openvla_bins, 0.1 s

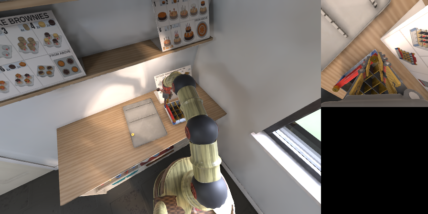R 54 -43 1194, 0 56 83, 28 -79 54, 23. Base. Camera 1866, 0 -56 -83

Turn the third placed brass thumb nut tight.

128 128 128 128 133 134 23 128 128 128
